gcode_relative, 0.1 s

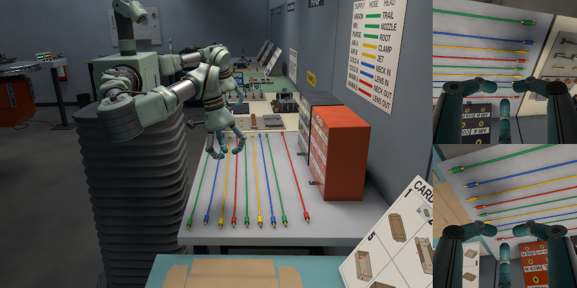R 415 -365 173, 22 -3 -98, 66 74 12, 30, tips 0 -23 133, 20 11 132, -20 11 132. L 411 197 177, 18 13 -98, -58 81 0, 30, tips 0 23 133, 20 -12 133, -20 -11 133. Camera 464 -1283 553, -8 93 -35, 100 7 -5

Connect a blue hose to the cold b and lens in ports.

T1 G91 G1 X-0.8 Y-1.5 Z0.8 A-1.3 B0.2 C1.1 S29.9
T2 G91 G1 X0.0 Y0.0 Z0.0 A0.0 B0.0 C0.0 S30.1
